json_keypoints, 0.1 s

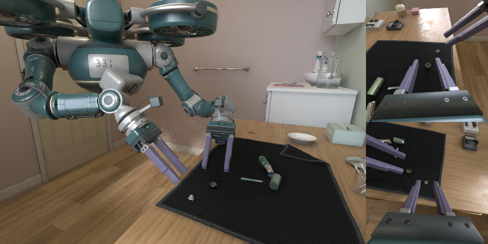R 442 132 64, 48 55 -68, 76 -65 0, 34. L 421 240 58, 68 -50 -54, -60 -80 0, 45. Camera 829 5 291, -91 33 -25, 33 94 0
{"right": {"points": [384.5, 65.9, 146.2, 421.6, 149.8, 64.2, 462.7, 114.2, 64.4]}, "left": {"points": [340.1, 300.4, 122.6, 402.1, 214.1, 58.1, 440.8, 266.2, 58.2]}}

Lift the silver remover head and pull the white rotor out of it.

{"right": {"points": [368.0, 47.2, 174.3, 389.8, 144.2, 92.2, 461.2, 82.4, 92.4]}, "left": {"points": [319.7, 314.8, 151.6, 371.3, 214.4, 87.1, 430.8, 294.6, 87.2]}}
